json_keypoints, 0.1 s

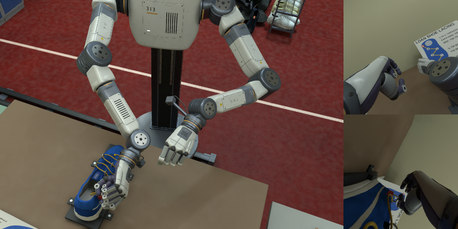R 815 -107 994, 54 -80 -24, 83 56 0, 5, tips 13 33 106, 18 61 108, 6 43 74, -10 40 66, -21 39 59. L 713 78 1074, 52 -38 -76, -76 18 -62, 5, tips 17 -33 106, 18 -61 108, 7 -43 74, -10 -41 67, -21 -39 60. Base. Camera 1253 139 1945, -65 -5 -76, -12 99 4
{"right": {"points": [749.6, -9.9, 1022.8, 804.6, -113.4, 994.2, 825.0, -99.6, 994.1], "thumb": [12.5, 32.7, 106.4], "index": [18.3, 61.4, 107.5], "middle": [6.1, 43.3, 73.9], "ring": [-9.7, 40.4, 65.7], "little": [-21.3, 39.0, 59.4]}, "left": {"points": [649.8, 123.6, 1165.7, 703.2, 79.9, 1066.8, 722.1, 75.4, 1082.0], "thumb": [17.5, -32.6, 106.4], "index": [18.3, -61.2, 108.1], "middle": [6.6, -43.4, 74.2], "ring": [-10.0, -40.6, 66.5], "little": [-21.2, -39.5, 59.8]}, "base": [0.0, 0.0, 0.000]}

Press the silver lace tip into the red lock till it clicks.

{"right": {"points": [749.1, -9.2, 1042.0, 804.5, -112.3, 1013.1, 824.5, -98.8, 1013.2], "thumb": [27.5, 32.7, 105.4], "index": [18.0, 60.6, 107.5], "middle": [6.1, 43.1, 74.0], "ring": [-9.8, 40.6, 65.7], "little": [-21.1, 39.0, 59.4]}, "left": {"points": [652.4, 123.5, 1164.8, 705.4, 79.8, 1065.6, 724.5, 75.3, 1081.0], "thumb": [17.4, -32.4, 106.3], "index": [18.3, -61.1, 108.1], "middle": [6.6, -43.5, 74.4], "ring": [-10.0, -40.6, 66.4], "little": [-20.9, -39.5, 59.9]}, "base": [0.0, 0.1, 0.000]}
